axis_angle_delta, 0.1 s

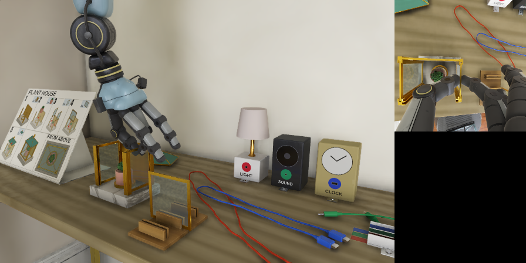R 681 -55 139, 26 -19 -95, -25 -96 12, 0, tips 0 -11 175, 30 95 176, 0 9 177, -30 97 176. Camera 66 -447 318, 92 35 -19, 36 -93 0

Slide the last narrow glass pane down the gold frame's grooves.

position: 0.0 0.0 -0.4; rotation: 0.42 -0.91 0.03 0.2; thumb: 0.0 1.2 -0.5; index: 0.0 0.0 0.0; middle: 0.0 -1.9 -0.9; ring: 0.0 0.0 0.0
